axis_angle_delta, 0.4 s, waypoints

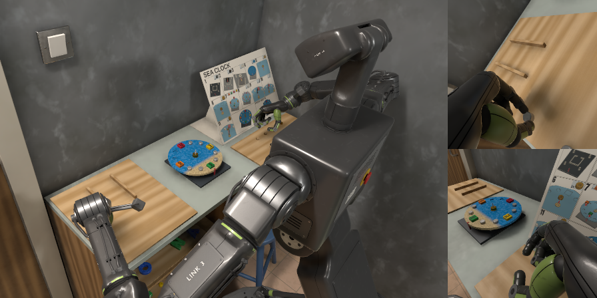R 374 -344 96, -20 61 -77, 91 40 9, 13, tips 17 27 107, 17 67 108, 6 43 74, -10 40 66, -21 39 60. L 438 334 56, 0 -1 -100, -83 56 0, 4, tips 15 -33 124, 16 -59 125, 6 -44 69, -10 -40 61, -21 -40 56. Base. Camera -164 679 864, 45 -65 -61, -77 -63 9

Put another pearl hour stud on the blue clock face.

right position: 0.0 0.0 0.0; gripper: 1.4; thumb: 0.0 0.0 0.0; index: 0.1 0.0 0.0; middle: -0.1 0.0 0.0; ring: 0.0 0.0 0.0; little: 0.0 0.0 0.0
left position: 2.4 -8.1 1.8; rotation: 0.01 0.01 -1.00 8.0; gripper: 0.0; thumb: 0.1 -1.2 -0.4; index: 0.2 1.1 -0.4; middle: 0.0 0.0 -0.3; ring: 0.0 -0.1 -0.4; little: 0.0 0.0 -0.3
base: 0.0 0.0 0.0
